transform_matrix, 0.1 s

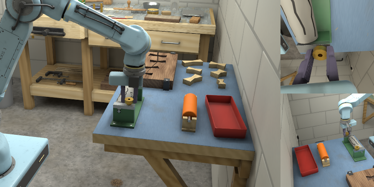R 526 125 90, -1 0 -100, 99 14 -1, 27. Camera 683 -867 571, -12 90 -42, 99 15 3
matrix: -0.136 0.991 -0.012 0.526 0.991 0.136 0.004 0.125 0.005 -0.011 -1.000 0.090; gripper: 0.027

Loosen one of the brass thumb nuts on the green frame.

matrix: -0.566 0.825 -0.002 0.524 0.825 0.566 0.012 0.131 0.012 0.005 -1.000 0.091; gripper: 0.000
